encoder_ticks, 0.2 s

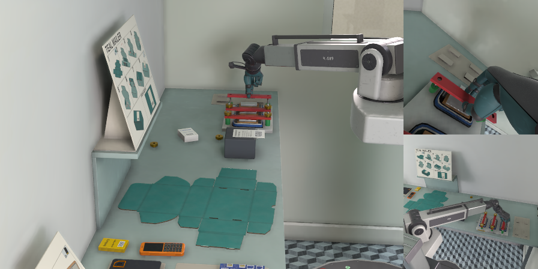R joints 39 79 147 -32 -56 60, 551 -499 81, 1 0 -100, 6 -100 0, 17, tips 15 30 122, 24 61 123, 6 62 123, -8 29 65, -17 31 57. Torso joints 697. Base. Camera 250 2149 941, 17 -91 -37, -98 -19 0
2494,2951,147,1688,1406,2730,17,15,30,122,24,61,123,6,62,123,-8,29,65,-17,31,57,697,0,0,2048

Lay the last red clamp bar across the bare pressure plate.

2494,2945,148,1686,1411,2733,2,17,49,115,22,54,121,6,54,119,-8,29,64,-16,31,58,697,0,0,2048
